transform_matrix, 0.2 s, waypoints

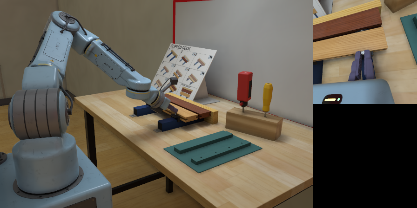R 575 164 75, 82 -1 -58, -1 -100 0, 8. Base. Camera -52 -665 431, 52 80 -31, 84 -55 0
matrix: 0.577 -0.011 0.817 0.575 -0.008 -1.000 -0.008 0.164 0.817 -0.002 -0.577 0.075; gripper: 0.008
base: 0.000 0.000 0.000

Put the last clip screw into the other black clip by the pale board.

matrix: 0.576 -0.011 0.817 0.575 -0.008 -1.000 -0.007 0.164 0.817 -0.002 -0.577 0.073; gripper: 0.000
